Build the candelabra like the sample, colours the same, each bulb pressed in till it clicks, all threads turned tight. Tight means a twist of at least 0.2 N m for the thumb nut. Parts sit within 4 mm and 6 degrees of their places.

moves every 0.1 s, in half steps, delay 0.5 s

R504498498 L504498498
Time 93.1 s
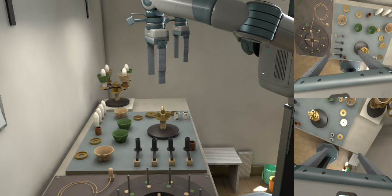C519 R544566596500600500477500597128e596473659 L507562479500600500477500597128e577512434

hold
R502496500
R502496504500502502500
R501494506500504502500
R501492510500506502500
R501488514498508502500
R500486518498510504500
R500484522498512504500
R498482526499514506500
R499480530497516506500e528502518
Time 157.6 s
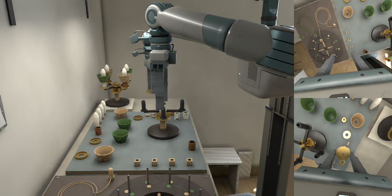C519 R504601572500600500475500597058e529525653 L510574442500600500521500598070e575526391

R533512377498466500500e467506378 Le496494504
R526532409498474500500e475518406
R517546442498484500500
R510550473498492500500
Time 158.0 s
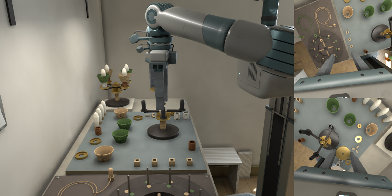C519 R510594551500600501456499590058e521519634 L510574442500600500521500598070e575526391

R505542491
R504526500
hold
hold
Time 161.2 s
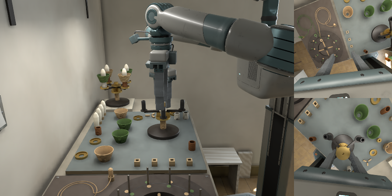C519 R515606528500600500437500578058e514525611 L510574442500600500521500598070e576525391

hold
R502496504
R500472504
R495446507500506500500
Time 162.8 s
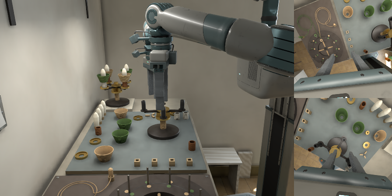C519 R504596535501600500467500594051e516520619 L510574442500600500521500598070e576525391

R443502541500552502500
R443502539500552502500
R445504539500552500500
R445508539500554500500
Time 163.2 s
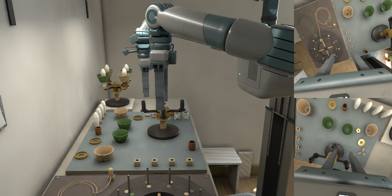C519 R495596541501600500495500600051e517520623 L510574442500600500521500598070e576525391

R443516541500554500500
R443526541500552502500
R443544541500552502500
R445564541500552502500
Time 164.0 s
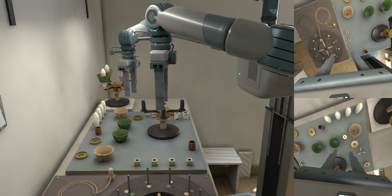C519 R477599553501600500551500586051e518522627 L510574442500600500521500598070e576525391

R491606509
R497578506
R500546504
hold
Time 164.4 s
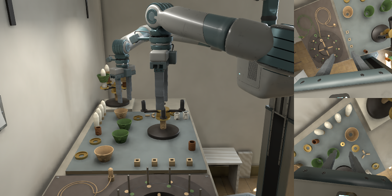C519 R468615559500600500573500568051e516532627 L510574442500600500521500598070e576525391

hold
hold
hold
R502516500
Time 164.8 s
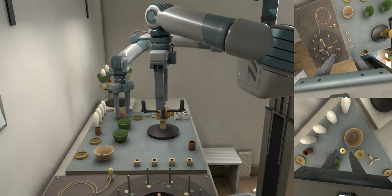C519 R466630560500600500577500563051e515539626 L509574442500600500521500598070e576525391

R502532498
R504540498
R504536500
hold
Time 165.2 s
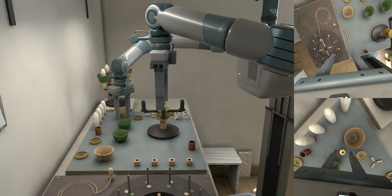C519 R466633561500600500577500563051e515540626 L510574442500600500521500598070e576525391

R502510500
hold
R502500500500500500460
R502498502500500500460
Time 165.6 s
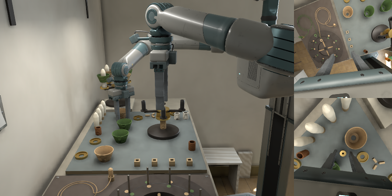C519 R466638560500600500577500563051e515544625 L510574442500600500521500598070e576525391

R502498502500500500464
hold
R502494502
R502474502
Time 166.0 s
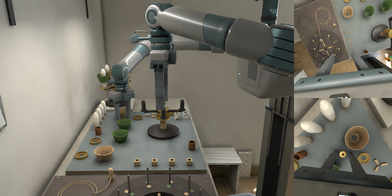C519 R466640560500600500577500563036e514544625 L510574442500600500521500598070e576525391

R504446500
R508410497500498500500
R514382495500494500500e507436507
R525368488500486500500e509426505
R538364478500478498500e510422501
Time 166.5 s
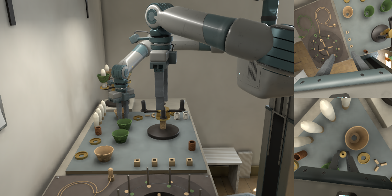C519 R466639560500600500577500563025e515544625 L510574442500600500521500598070e576525391

R555376467500468498500
R568394458500460498500
R578420451500454498500
R584442448500452500500
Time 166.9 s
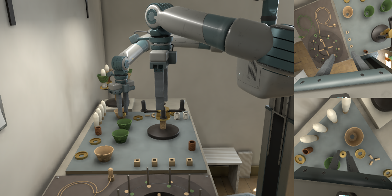C519 R467624559499600500576500565025e516535627 L510574442500600500521500598070e576525391

R584456446500450500500
R586466448500450500500
R586470448500450498500
R586472448500450498500
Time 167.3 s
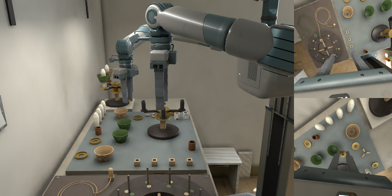C519 R475608554500600500564500577025e517526627 L510574442500600500521500598070e576525391

R586474446500450498500
R586476446500450500500e494482460
R586478446500450500500e494482458
R586482448500450500500e494484454
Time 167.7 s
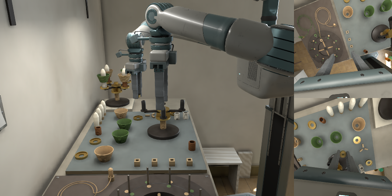C519 R489600545499600500538500592025e517521625 L510574442500600500521500598070e576525391

R578488451500454498500e494490456
R570500458500458498500e492500459
R551520469500470498500
R532538481500480500500
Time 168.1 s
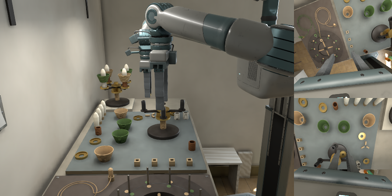C519 R502597536500600500512500599025e517518619 L510574442500600500521500598070e576525391

R517544492
R508538499
R504526502
R504512502498500500500
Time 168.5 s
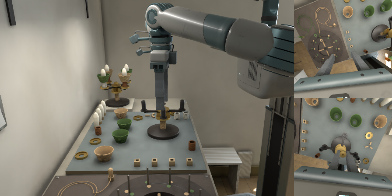C519 R513596529500600500490500600025e516516614 L510574442500600500521500598070e576525391

hold
hold
hold
hold
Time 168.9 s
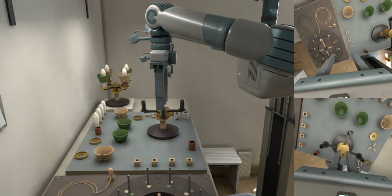C519 R515603527500600501484499599025e515520611 L510574442500600500521500598070e576525391

R500502504
R500506504
R500508504
R502508502
R502506502
R502506502
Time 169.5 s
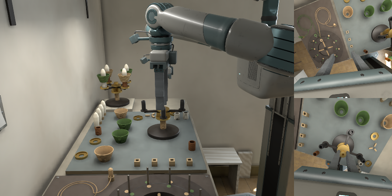C519 R516603527500600500484500599025e514521611 L510574442500600500521500598070e576525391

hold
hold
hold
hold
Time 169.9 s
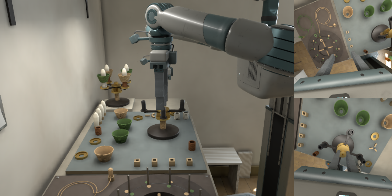C519 R515605527500600500484500599025e514522611 L510574442500600500521500598070e576525391

R502504502
R502512502
R502514502
R502512502500508500500
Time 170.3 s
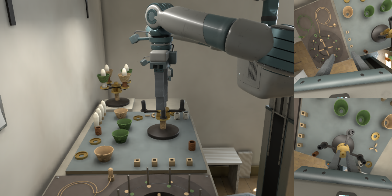C519 R515606527500600500484500599025e514523611 L510574442500600500521500598070e576525391

R502508502500546500500
R502504504500590500500e501490494
R500502504500624500500
R500502504500642500500
R500502504500648500500e503482494
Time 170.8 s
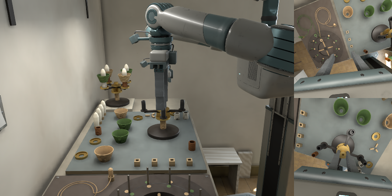C519 R515607527500600500484500599025e514524611 L510574442500600500521500598070e576525391

R500502504500652500500
R500502504500652500500
R500502502500652500500e505476491
R500502502500652500500
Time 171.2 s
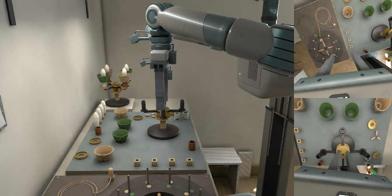C519 R515608527500600500529500596025e514522611 L510574442500600500521500598070e576525391

R500502502500652500500
R500502502500652500500
R500502502500652500500e505478490
R500502502500654500500
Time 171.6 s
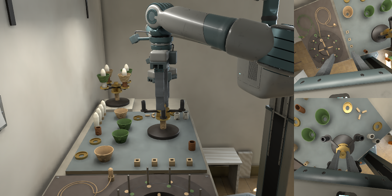C519 R515608527500600500589500545025e515519610 L510574442500600500521500598070e576525391

R500502504500654500500e509470487
R500500504500654500500
R500500504500652500500
R500500504500652500500
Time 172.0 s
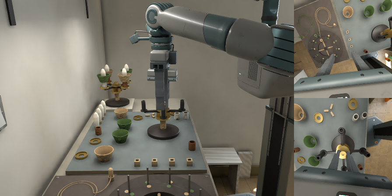C519 R515608527500600500594500466025e516515609 L510574442500600500521500598070e576525391

R500500504500652500500e510466481
R500500504500652500500
R500500504500652500500
R500500504500652500500
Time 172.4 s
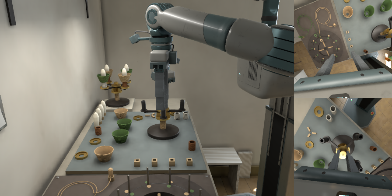C519 R516608527500600500539500408025e517510607 L510574442500600500521500598070e576525391

R500500504500644500500e516464474
R500500504500606500500
R500500504500562500500
hold
